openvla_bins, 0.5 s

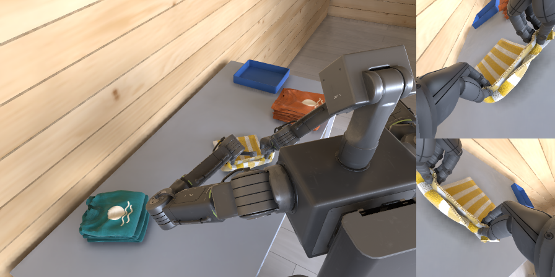R 231 68 1206, 5 73 68, -33 -63 70, 0, tips 14 33 105, 18 46 106, 4 45 105, -10 39 102, -23 41 92. L 94 93 1190, 5 73 68, 6 68 -73, 0, tips 14 -34 104, 18 -45 106, 4 -42 104, -11 -38 102, -23 -40 92. Base. Camera 981, -5 -73 -68

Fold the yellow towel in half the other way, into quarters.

120 95 144 124 129 127 0 128 128 128 128 128 128 128 128 128 128 128 128 128 128 128 120 94 145 124 129 127 0 128 128 128 128 128 128 128 128 128 128 128 128 128 128 128 128 128 128
